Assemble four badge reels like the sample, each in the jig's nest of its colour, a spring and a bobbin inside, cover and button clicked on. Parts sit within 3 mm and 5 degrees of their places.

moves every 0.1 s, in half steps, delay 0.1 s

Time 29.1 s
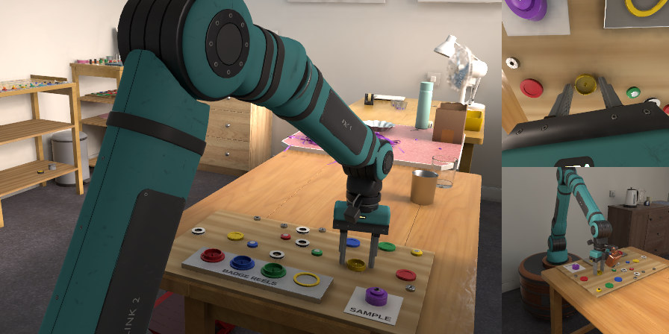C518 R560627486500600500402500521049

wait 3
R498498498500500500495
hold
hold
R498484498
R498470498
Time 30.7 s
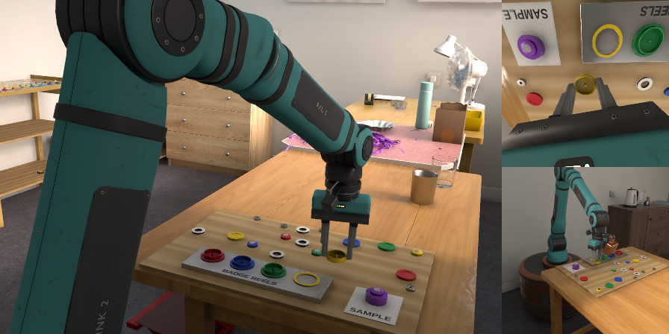C518 R543618473500600500402500521039

R432498449
R452498465
R469498480
hold
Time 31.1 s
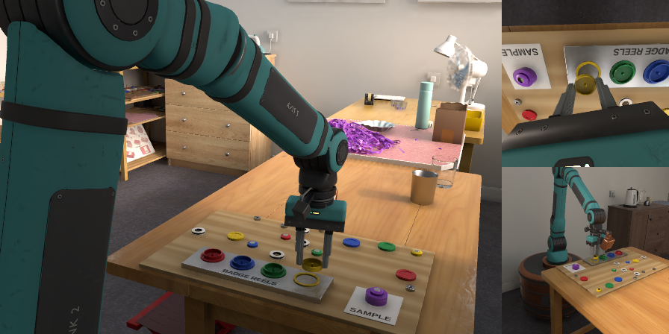C518 R532618466500600500402500521039

hold
hold
hold
R500510498
R497522497
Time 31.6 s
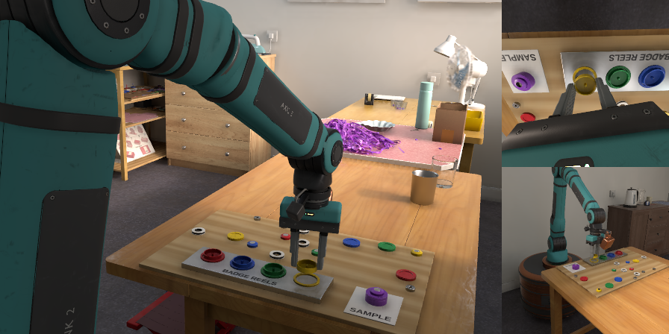C518 R531618465500600500402500521039

R497530497
R498528498
R498522498
R498516498
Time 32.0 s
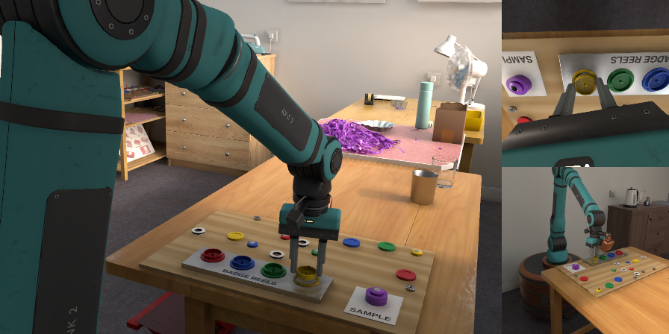C518 R531623465500600500402500521039

hold
hold
R498502498
hold
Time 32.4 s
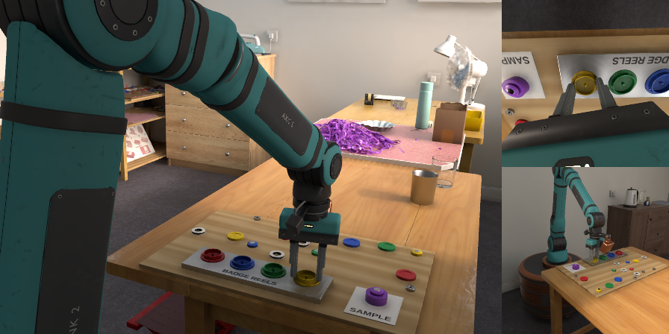C518 R531624465500600500402500521039

hold
R498498498500500500510
hold
hold
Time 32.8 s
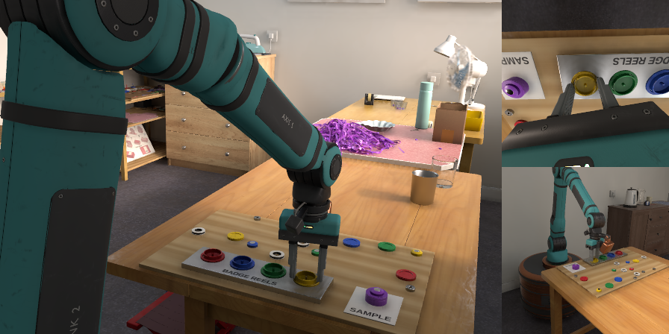C518 R531624465500600500402500521049

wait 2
R500484498
R500472502
R504464518
R509466541
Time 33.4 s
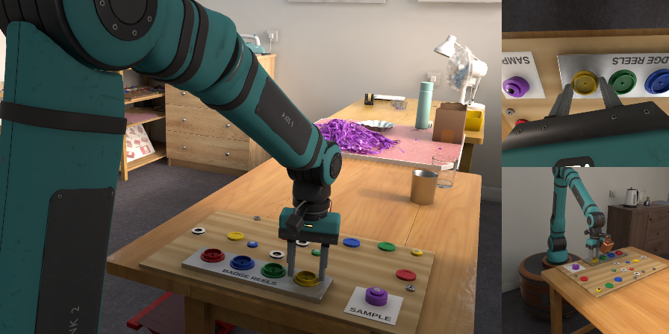C518 R531621465500600500402500521049

R516476574
R525486603500500500478
R528494621
R531496630
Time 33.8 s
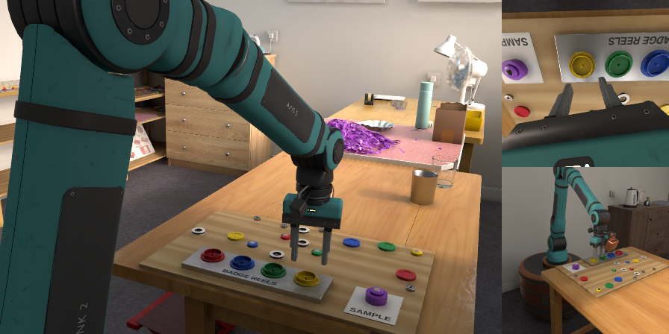C518 R534619477500600500402500521030

R531498632
R531498634
R530498637
R530498637
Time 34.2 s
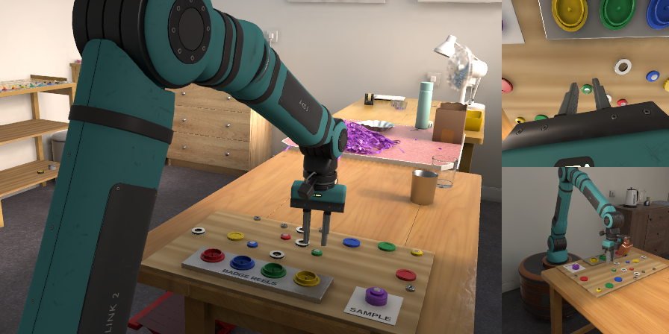C518 R539619498500600500402500521027

R531500634
R530504631
R528516617
R521526598
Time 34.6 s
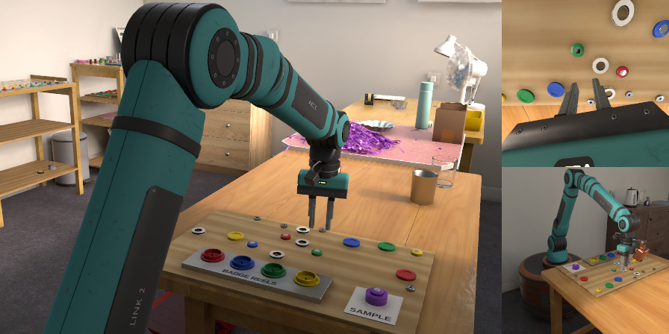C518 R544619519500600500402500521027

R515530568
R510524545
R505514523
hold
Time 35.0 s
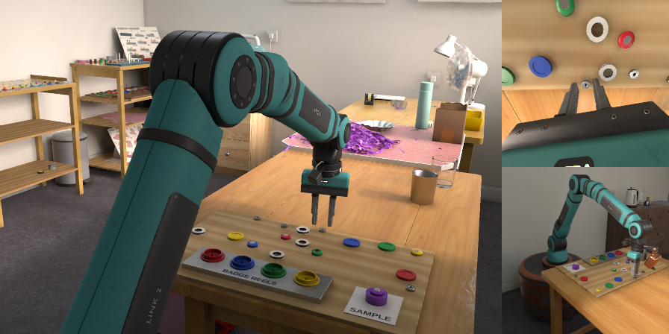C518 R547624530500600500402500521027

R499502504
hold
hold
hold
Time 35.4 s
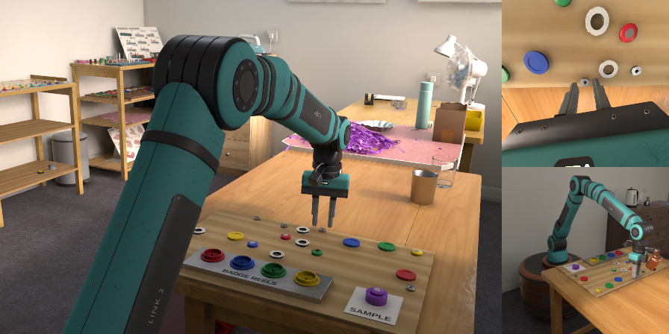C518 R547625532500600500402500521027

R500504498
R500512498
R500516498
R500512498
hold
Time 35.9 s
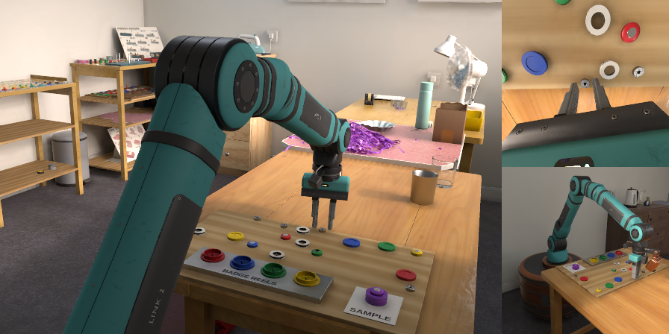C518 R547627531500600500402500521027

R498500498
hold
R498498498500500500486
hold
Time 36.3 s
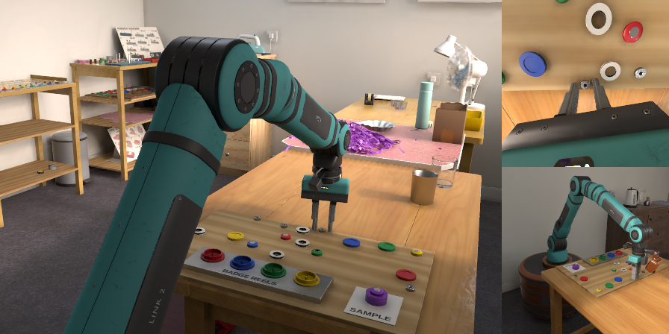C518 R547628531500600500402500521017

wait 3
R498498498500500500494
hold
hold
R498484498
R498468498
R493448495
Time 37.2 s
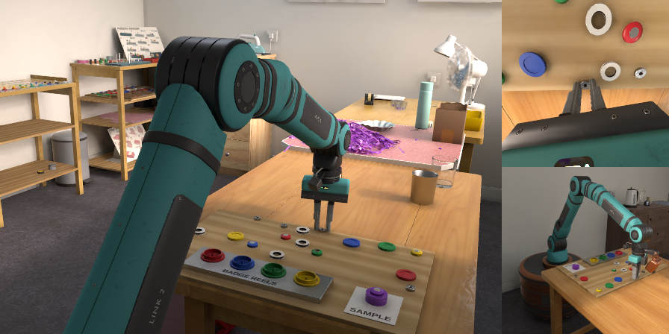C518 R547627531500600500402500521017

R481436488
R452444467
R423462445
R399478430
